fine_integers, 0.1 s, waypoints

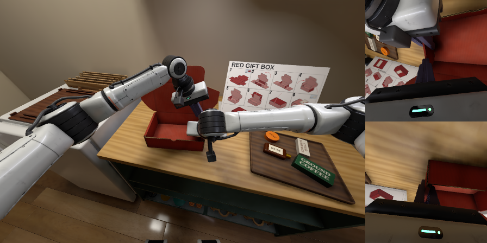R 514 -90 34, 57 -7 -82, 11 99 0, 9. L 553 -89 94, 9 -44 -89, 9 90 -43, 0. Base. Head 0 43. Camera 153 0 458, 73 0 -69, 0 -100 0
51445,-9020,3400,1404,25304,-499,867,55300,-8860,9386,1029,29590,-6805,0,0,0,0,-12,7590

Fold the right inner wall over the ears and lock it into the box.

51503,-9092,3497,1547,25282,-486,476,55293,-8914,9932,-2044,29940,-6945,21,19,3,5,30,7587
